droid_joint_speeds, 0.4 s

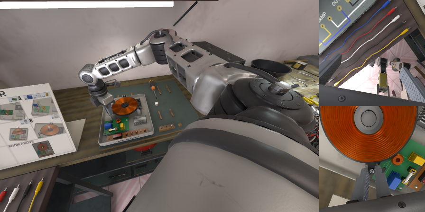R joints 95 34 -112 80 98 -72 -48, 516 -194 878, 0 0 -100, -100 -4 0, 13. L joints -28 130 34 106 123 -80 35, 403 295 1080, 0 0 -100, 0 -100 0, 110. Torso joints 407. Base. Head -52 45. Camera 90 -64 1283, 44 -56 -71, -79 -62 0

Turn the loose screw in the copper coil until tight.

[-0.06, 0.01, 0.07, -0.01, -0.05, -0.02, -0.78, 0.88, 0.00, 0.00, 0.00, 0.00, 0.00, 0.00, 0.00, 0.00, 0.002, 0.000, 0.000, 0.000, 0.00, 0.00]
